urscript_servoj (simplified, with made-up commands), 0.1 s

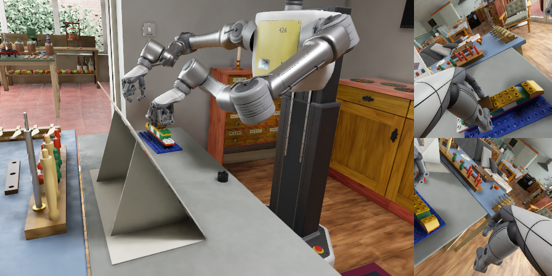R joints 22 81 -37 131 46 -56 51, 549 -380 114, 0 0 -100, 98 20 0, 15, tips 16 29 122, 18 72 123, 7 47 80, -11 44 71. L joints 62 16 -80 111 22 -96 105, 537 -141 70, 3 -11 -99, -100 -1 -3, 13, tips 16 -31 123, 19 -71 124, 7 -48 68, -11 -47 61. Torso joints 669. Base. Camera 985 863 414, -52 -79 -33, -85 53 5
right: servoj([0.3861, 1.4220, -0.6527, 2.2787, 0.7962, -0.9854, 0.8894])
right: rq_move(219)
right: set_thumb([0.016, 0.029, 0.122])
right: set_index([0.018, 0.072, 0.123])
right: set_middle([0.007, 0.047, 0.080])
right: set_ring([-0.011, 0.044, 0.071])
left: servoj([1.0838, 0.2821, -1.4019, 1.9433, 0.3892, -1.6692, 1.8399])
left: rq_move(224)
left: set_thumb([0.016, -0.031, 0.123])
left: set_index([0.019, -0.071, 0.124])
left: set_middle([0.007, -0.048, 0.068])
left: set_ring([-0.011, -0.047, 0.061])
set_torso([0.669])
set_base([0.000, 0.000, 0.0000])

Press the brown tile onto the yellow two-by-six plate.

left: servoj([1.0791, 0.2799, -1.4075, 1.9366, 0.3828, -1.6630, 1.8401])
left: rq_move(255)
left: set_thumb([0.018, -0.048, 0.117])
left: set_index([0.021, -0.054, 0.116])
set_base([0.000, 0.000, 0.0002])
